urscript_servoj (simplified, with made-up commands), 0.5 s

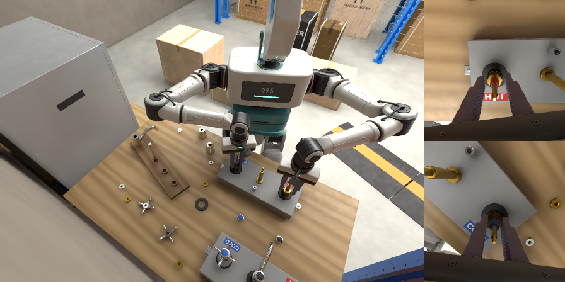R joints 100 34 -95 122 -83 85 -106, 347 -97 78, 0 1 -100, 23 -97 -1, 25. L joints 104 31 -102 101 -79 83 -129, 446 111 86, 0 0 -100, -30 -95 0, 38. Torso joints 340. Base. Camera 863 -117 870, -62 -10 -78, -13 99 -3
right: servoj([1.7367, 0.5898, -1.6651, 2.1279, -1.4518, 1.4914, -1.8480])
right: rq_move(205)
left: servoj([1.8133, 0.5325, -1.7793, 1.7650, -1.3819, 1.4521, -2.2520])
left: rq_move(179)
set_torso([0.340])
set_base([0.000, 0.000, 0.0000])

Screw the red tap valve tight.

right: servoj([1.7672, 0.5879, -1.6986, 2.1319, -1.4427, 1.4646, -0.7386])
right: rq_move(225)
left: servoj([1.8718, 0.5184, -1.8528, 1.7638, -1.3363, 1.4017, -1.1528])
